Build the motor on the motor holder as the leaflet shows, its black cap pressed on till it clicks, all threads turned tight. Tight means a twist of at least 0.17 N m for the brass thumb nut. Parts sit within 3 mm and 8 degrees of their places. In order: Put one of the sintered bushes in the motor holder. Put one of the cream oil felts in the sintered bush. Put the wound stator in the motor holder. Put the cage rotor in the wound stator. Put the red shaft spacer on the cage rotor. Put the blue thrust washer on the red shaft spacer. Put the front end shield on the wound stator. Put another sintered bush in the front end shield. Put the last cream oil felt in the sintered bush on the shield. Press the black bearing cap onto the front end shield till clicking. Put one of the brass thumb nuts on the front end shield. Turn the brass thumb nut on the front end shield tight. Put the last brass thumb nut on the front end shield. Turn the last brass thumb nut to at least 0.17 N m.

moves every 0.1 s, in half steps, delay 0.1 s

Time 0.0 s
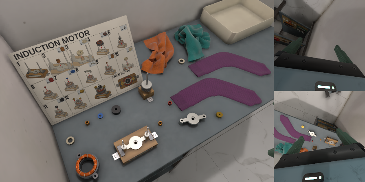C557 R576591286500600500455500411110e652546295 L551717142451576543439506421110e630636076

hold
B503498505
B511492519
B522484537
B532477552
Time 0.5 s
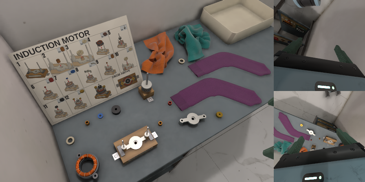C557 R570591286500600501458501409110e648546298 L551717143449575542442506419110e631636079

B538473561
B540472564
B538474561
B531478551
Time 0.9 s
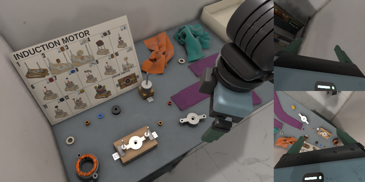C557 R538591295501600500475500403110e615546318 L546717150443576531458505409110e636636099

B522484538
B511492520
hold
hold
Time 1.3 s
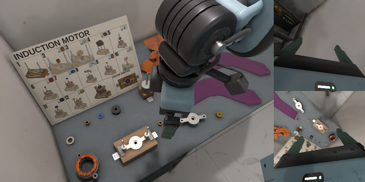C557 R521592296501600500485500401110e591546328 L542717152440576525467505406110e638636114

hold
hold
hold
hold
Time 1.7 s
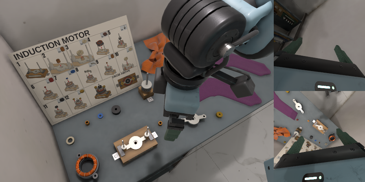C557 R522591296500600500485500401110e591546327 L543717152440576526467506406110e638636113

hold
R502512506500508500460
R501530514500518500460
R503550520500528500460
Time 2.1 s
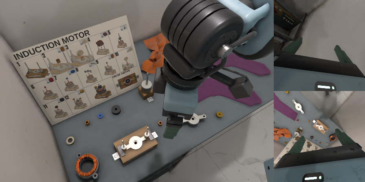C557 R522593296500600500480500402096e592546328 L543717152440576526467506406110e638636113

R505562522500532500460
R504570525500534500460
R504570525500536500500
R504570525500536500500
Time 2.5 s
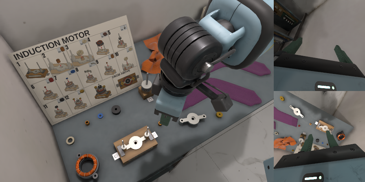C557 R523607301501600500457500409038e593553332 L543717152440576526467506406110e638636113

R504570525500536500500
R504570525500536500500
R503570526501534502500
R503570526501534502500
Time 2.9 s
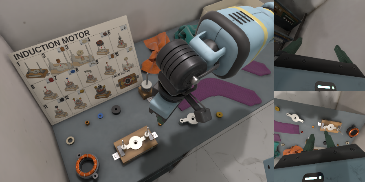C557 R524622307501600500435500424034e595563336 L543717152440576526467506406110e638636113

R504570525500536500500
R504570525500536500500e510542510
R506570526500534500500e509530505
R506570526500534500500
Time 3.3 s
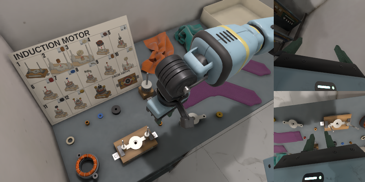C557 R525638312500600500417500444034e597574339 L543717152440576526467506406110e638636113

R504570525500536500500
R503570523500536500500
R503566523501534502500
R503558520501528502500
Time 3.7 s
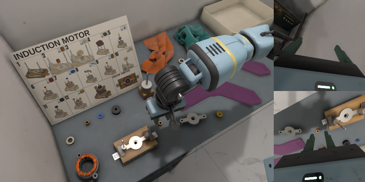C557 R526653317500600499405500468034e597578339 L543717152440576526467506406110e638636113

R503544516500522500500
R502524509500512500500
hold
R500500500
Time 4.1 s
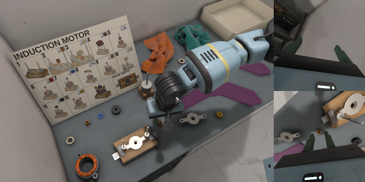C557 R527661320500600500402500481034e597581340 L543717152440576526467506406110e638636113

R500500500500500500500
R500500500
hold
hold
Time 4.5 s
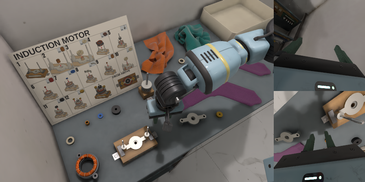C557 R527661320500600500402500481034e597580340 L543717152440576526467506406110e638636113

hold
R495498507500510500500
R490496516500522500500
R485500523500534500500
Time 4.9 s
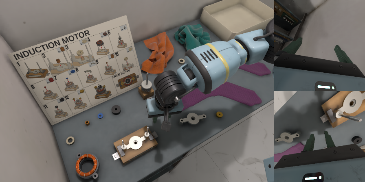C557 R526661321500600500401500486034e597581340 L543717152440576526467506406110e638636113

R481506528500542500500
R481512531500544500500
R479512532500544500500
R479510532500544500500
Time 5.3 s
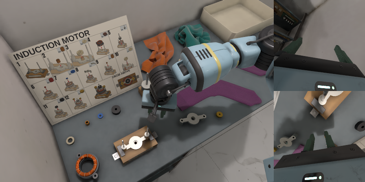C557 R522662327500600500401500516034e596589340 L543717152440576526467506406110e638636113

R479510532500544500500
R482508525500536500500
R487506518500528500500
R493502511501516502500
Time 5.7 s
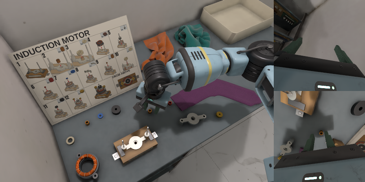C557 R518664333500600499410500544034e595601340 L543717152440576526467506406110e638636113

hold
hold
hold
R500514500500500500493
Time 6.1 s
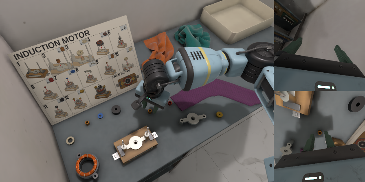C557 R518664334500600500413500549034e595603340 L543717152440576526467506406110e638636113

R501528502
R501530502
R500524503
R500518500
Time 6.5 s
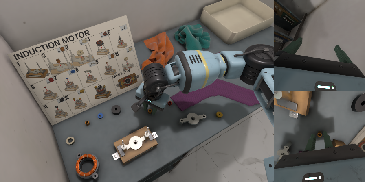C557 R518669334500600500413500549027e595605339 L543717152440576526467506406110e638636113

R500510500
hold
hold
R500500500500498500480
hold
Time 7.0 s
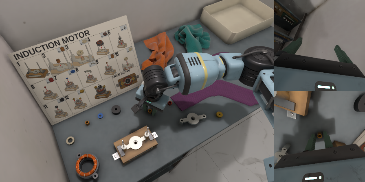C557 R518671334500600500413500549027e594606339 L543717152440576526467506406110e638636113

hold
hold
hold
hold
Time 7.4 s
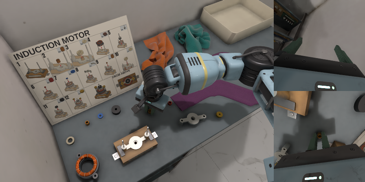C557 R518671334500600500412500548014e594606339 L543717152440576526467506406110e638636113

hold
hold
R493472498500506500500
R484448493500512500500
R461450480500520497500
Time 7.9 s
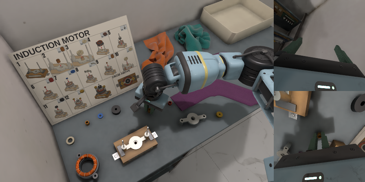C557 R517667334499600500414499551014e594606339 L543717152440576526467506406110e638636113

R437466463499526498500
R429470444500528500500e417560477
R439468431500530500500e423520485
R462466418500532500500e441492494
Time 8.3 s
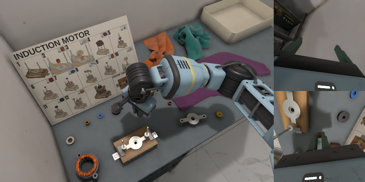C557 R504659324500600500425500566014e581617336 L543716152440576526467505406110e638636113

R485468412500532500500e460480499
R505476417500532500500e477482500
R515492426497530500500e487488500
R516516446497526500500e498494501
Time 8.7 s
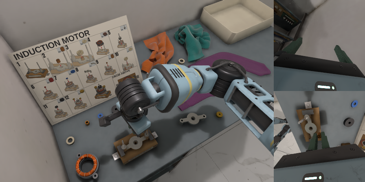C557 R502653306500600501442500582014e572615335 L543717152440576526467506406110e638636113

R512534470500522500500e503500500
R507528487e504506499
hold
R500500500498500501500
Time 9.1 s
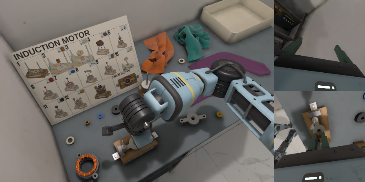C557 R504658300500600500453500588014e572615335 L543717152440576526467506406110e638636113

hold
hold
R496508498
R492516496
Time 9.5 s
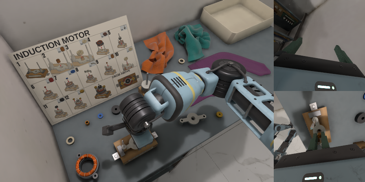C557 R504658300500600500453500588014e572615335 L543717152440576526467506406110e638636113

R493516495
R497512497
R500512500
R500512500
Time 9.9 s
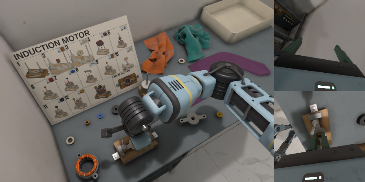C557 R503661300500600500453500588014e571616334 L543717152440576526467506406110e638636113

R500510500
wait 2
R501506502
R501504502
R500502503
hold
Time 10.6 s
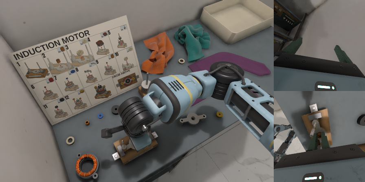C557 R503661300500600500453500588014e571616334 L543717152440576526467506406110e638636113

R498502501
R497502500
R499502498
R500502497
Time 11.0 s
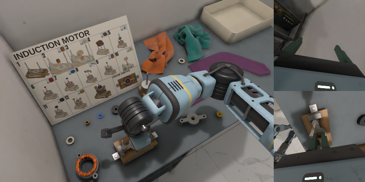C557 R502662300500600500453500588014e571617334 L543717152440576526467506406110e638636113

R503500497
R504500499
hold
R504500502
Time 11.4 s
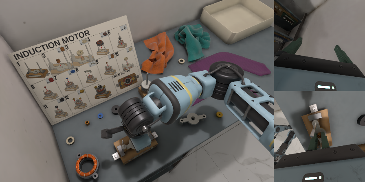C557 R503662299499600500453500588014e571617334 L543717152440576526467506406110e638636113

hold
R501500502
hold
R500500500
R502502499
R502506499
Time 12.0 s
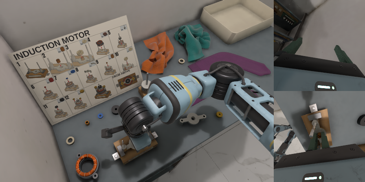C557 R503662300500600500453500588014e571617334 L543717152440576526467506406110e638636113

hold
hold
R500502500499500498511
hold
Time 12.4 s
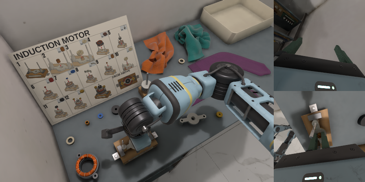C557 R503662300500600500453500588014e572617334 L543717152440576526467506406110e638636113

hold
hold
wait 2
R500470500
R504440502500500500523
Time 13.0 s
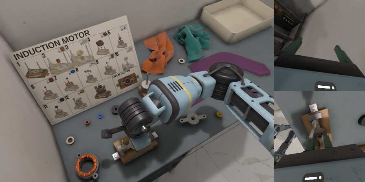C557 R503663300500600499453501588025e571617334 L543717152440576526467506406110e638636113

R519430508
R539440517500502500500
R566468534
R583498546502504499500
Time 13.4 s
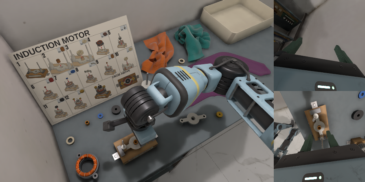C557 R507650301500600500454500589048e574611337 L543717152440576526467506406110e638636113

R589514554
R589516557500504500500
R584514560500504500500
R580514567500504500500e582376475
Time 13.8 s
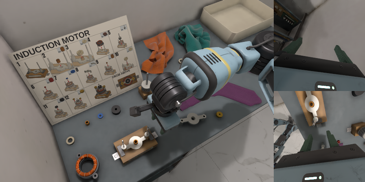C557 R526651312500600500456500590048e597590340 L543717152440576526466506406110e638636113

R575516574500506500500e570404469
R571516579e557428469
R565514584500504500500
R559516589500504500500
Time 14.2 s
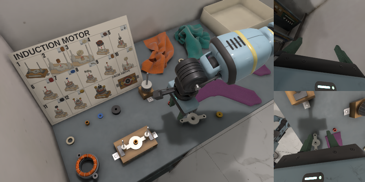C557 R542654328500600500459500591048e612568334 L543716152440576526466506406110e638636113

R550516591500506500500
R545516595500506500500
R538516598500504500500
R532518600500504500500
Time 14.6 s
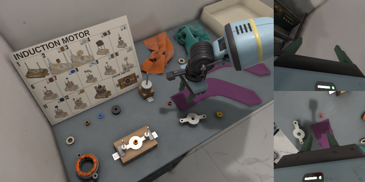C557 R554658348500600500462500593048e618562331 L543717152440576526467506406110e638636113

R523518602500504500500e493532513
R517516604502504499500e485540517
R510514605502504499500e475544520
R506514606503504500500e465548523
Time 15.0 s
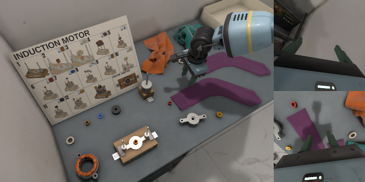C557 R559661370500600499465501594048e616568334 L543717152440576526467506406110e638636113

R498514607501504502500e459558523
R495516602e448570524
R490512590502504499500e445570518
R491510569e452562513
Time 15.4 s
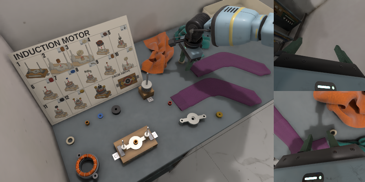C557 R560665393500600499468501595048e607581338 L543717152440576526467506406110e638636113

R494504538
hold
hold
hold
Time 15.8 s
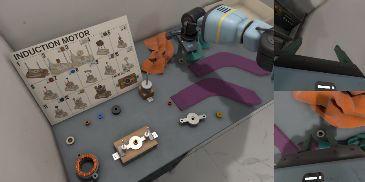C557 R559666402501600499469501595048e600590340 L543717152440576526467506406110e638636113

R504514505
R509526508501500502493
R508528507
R505524503
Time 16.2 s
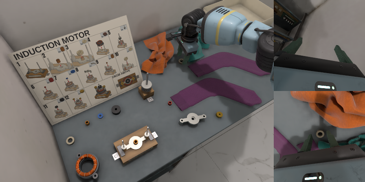C557 R560669402500600500469500595047e599590340 L543717152440576526467506406110e638636113

R501516502
R500508500
hold
R500502500
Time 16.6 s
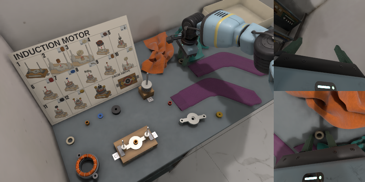C557 R560672403500600500469500595041e599592340 L543717152440576526467506406110e638636113

hold
R500500500500500500485
hold
hold
hold
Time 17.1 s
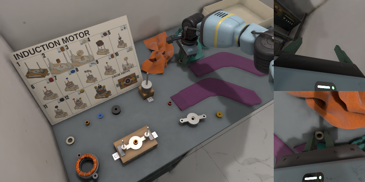C557 R560672403500600500469500595029e599592340 L543717152440576526467506406110e638636113

hold
hold
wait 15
R489482480
R477464459499498498500
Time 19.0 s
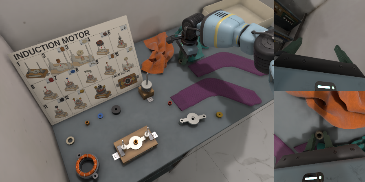C557 R560672403500600500469500595027e599592340 L543717152440576526467506406110e638636113

R465458438
R456464420500496500500
R453466412498496501500
R451466411498496501500
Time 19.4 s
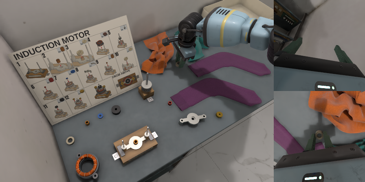C557 R553665390500600501467500594027e605583339 L543717152440576526467506406110e638636113

R450466409
R450468409499496498500
R451468411499496498500e504502499
R451468411498496501500
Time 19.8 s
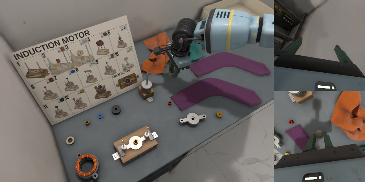C557 R542657371500600500465500594027e608577338 L543717152440576526467506406110e638636113

R450466409498496501500
R453466410499496498500
R450468409499496498500
R451468411500496500500
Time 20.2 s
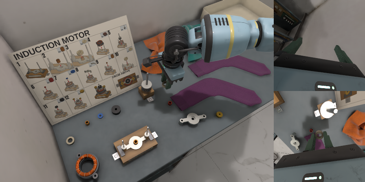C557 R532650351500600500462500593027e606579338 L543717152440576526467506406110e638636113

R451468411498496501500
R451468411497496500500
R449466410499496498500
R450468412500496500500
